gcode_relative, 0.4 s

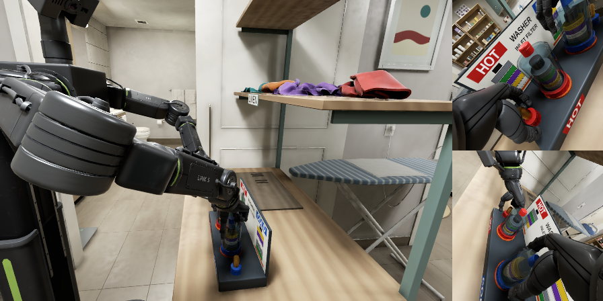R 500 -202 114, -1 -1 -100, 67 74 -2, 69, tips 13 -1 105, 20 82 105, 5 81 106, -9 34 50, -19 34 46. L 515 -3 54, 0 0 -100, -92 40 0, 39, tips 12 -14 104, 20 -65 106, 5 -66 106, -8 -34 51, -18 -34 46. Base. Camera 366 -722 493, 21 94 -27, 98 -21 2

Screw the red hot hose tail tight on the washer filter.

T1 G91 G1 X0.3 Y0.1 Z0.5 A0.4 B-0.2 C36.1 S68.9
T1 M100 (index) 0.1 -2.9 0.1
T1 M100 (middle) -0.2 -3.0 0.8
T1 M100 (ring) -0.7 1.0 3.5
T1 M100 (little) -0.1 0.4 2.2
T2 G91 G1 X0.2 Y0.2 Z-0.5 A0.0 B0.0 C-0.2 S40.8
T2 M100 (ring) 0.1 1.3 1.5
T2 M100 (little) -0.2 -0.3 1.9
